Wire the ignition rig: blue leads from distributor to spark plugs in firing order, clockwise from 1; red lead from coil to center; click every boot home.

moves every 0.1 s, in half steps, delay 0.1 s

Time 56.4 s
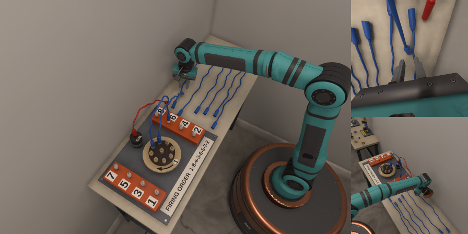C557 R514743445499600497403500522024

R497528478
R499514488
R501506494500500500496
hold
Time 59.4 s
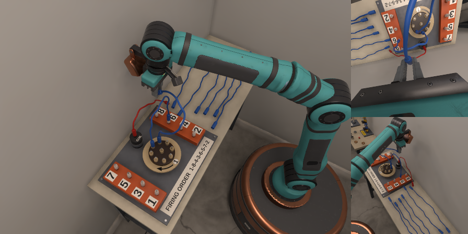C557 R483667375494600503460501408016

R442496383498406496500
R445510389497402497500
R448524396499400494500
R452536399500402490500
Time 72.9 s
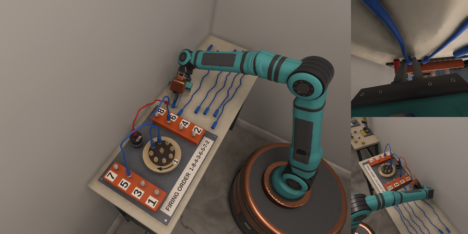C557 R503744422471567431594507467016

R541416436535486485500
R550424416547480482500
R553438406557474480500
R547448398563470481500
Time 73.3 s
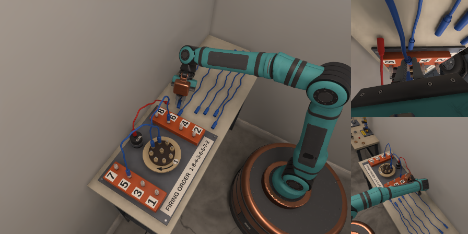C557 R510733410484583447597505478016

R540454395568470483500
R527456394569468488500
R512460400568468494500
R493462404566468497500
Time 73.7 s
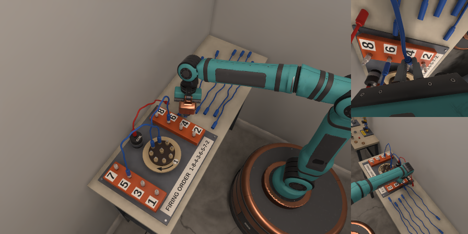C557 R516726392498599484600501499016

R481468408564468503500
R467470405562466506500
R458474402559462511500
R442478395555456514500
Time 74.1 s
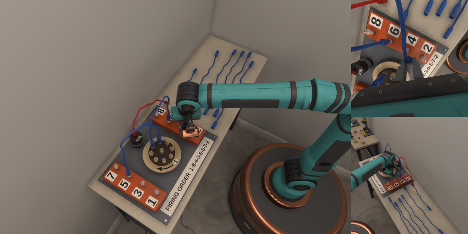C557 R510720373494596525597500522016

R430484390552452516500
R422488382547450519500
R423492375541448521500
R429494383532452521500
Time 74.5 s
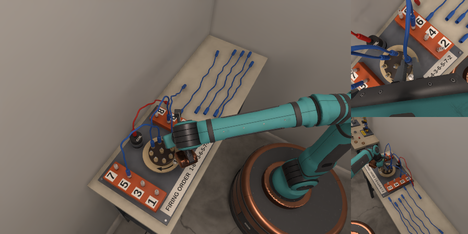C557 R498719355476586545588500547016

R436496404525456518500
R436496455516468512500
R437498501510480510500
R441504537
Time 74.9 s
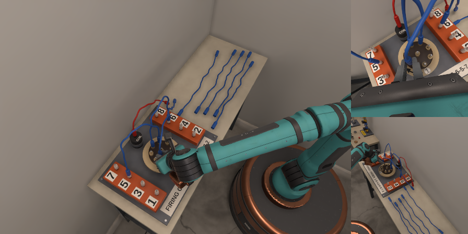C557 R486718344459577548576500565016

R453512546
R470516537
R486516522500500500500
R496510510
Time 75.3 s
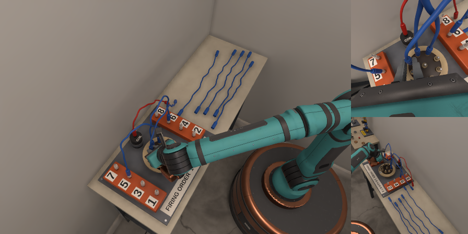C557 R479721350457576548575501566016

hold
hold
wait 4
R502496504
hold
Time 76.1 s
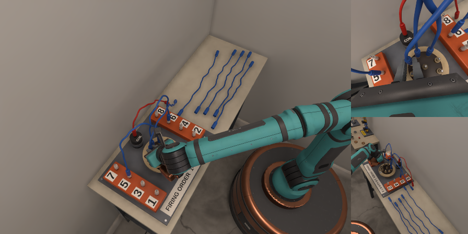C557 R479722351457577548575500566016

hold
hold
hold
R503502503
R503506503
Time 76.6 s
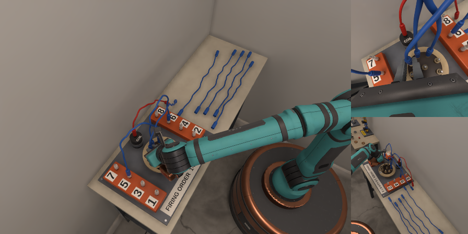C557 R479722351457577548575500566016

R503510503
R502512501
R503512500
R503510500
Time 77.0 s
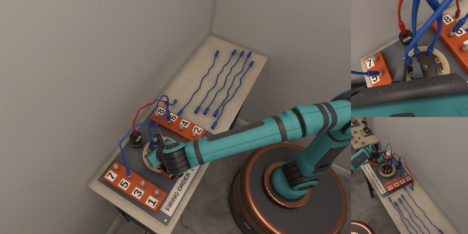C557 R479724351457577548575500566016

R503508500
R502508501
R502510501
R503514503
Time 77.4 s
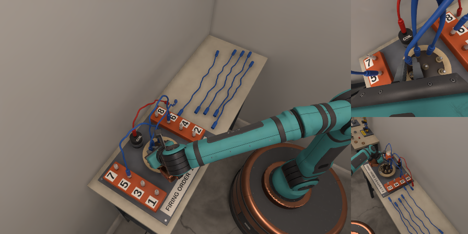C557 R479726351457576548575501566016

R502514504
R502516504
R502518504500500497500
R500522506
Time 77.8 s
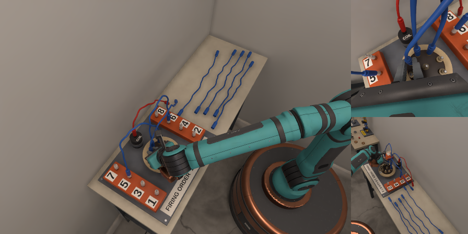C557 R479727351456576548575501566016

R500524506
R500524506
R499522507
hold
